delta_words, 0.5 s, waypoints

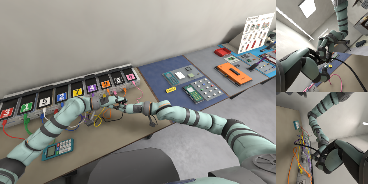R -69 442 222, -65 59 48, -75 -58 -32, 0, tips 15 31 90, 16 45 91, 6 37 57. L -63 447 236, 67 73 16, -69 69 -23, 15, tips 14 -22 90, 14 -62 91, 5 -37 59. Base. Head -9 46. Camera 1330, 2 82 58, 100 -2 0

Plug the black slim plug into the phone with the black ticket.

R right 0 tipright 1 open 1t499501500i500498500m500500500 L right 0 tipnear 1 ccw 1 tipleft 1 open 2t500502500i500502500m500501502 B500500500
